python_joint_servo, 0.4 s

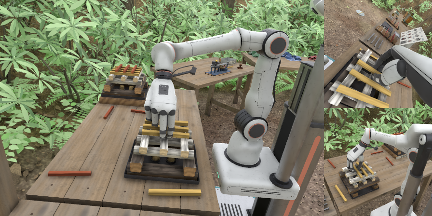R joints -9 -6 109 7 89 -116, 439 178 158, -1 -8 -100, -2 100 -8, 13, tips 21 49 176, 34 84 178, 9 83 178, -15 60 80, -31 59 72. Torso joints 339. Base. Camera 443 921 600, 2 -91 -42, -100 -5 6
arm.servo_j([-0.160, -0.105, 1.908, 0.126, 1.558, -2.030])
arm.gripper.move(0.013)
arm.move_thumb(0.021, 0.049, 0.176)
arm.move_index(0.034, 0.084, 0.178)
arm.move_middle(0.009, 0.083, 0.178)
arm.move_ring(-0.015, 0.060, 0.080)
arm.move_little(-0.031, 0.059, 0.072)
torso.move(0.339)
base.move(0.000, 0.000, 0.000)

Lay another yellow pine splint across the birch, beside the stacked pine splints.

arm.servo_j([-0.168, -0.109, 1.861, 0.099, 1.607, -2.014])
arm.gripper.move(0.019)
arm.move_thumb(0.021, 0.046, 0.176)
arm.move_index(0.034, 0.088, 0.178)
arm.move_middle(0.009, 0.087, 0.178)
arm.move_ring(-0.015, 0.061, 0.079)
arm.move_little(-0.030, 0.059, 0.072)
